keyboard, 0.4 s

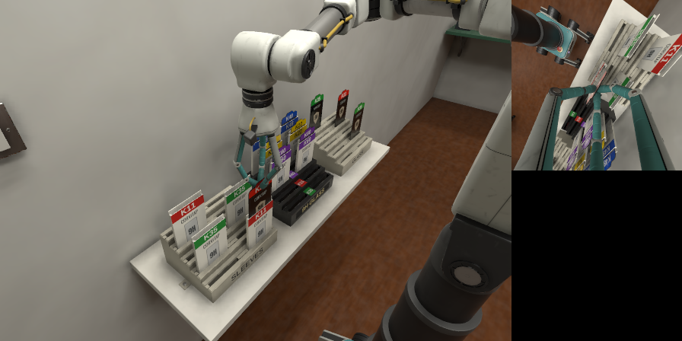R 11 460 557, 3 100 -1, -76 3 65, 0, tips 0 -6 199, 4 3 199, -4 3 199. Base. Camera 698, 0 60 80, 100 0 0

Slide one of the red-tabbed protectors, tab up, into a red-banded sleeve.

> f34 s1 thumb 0 -10 5 index 12 7 6 middle -12 7 6
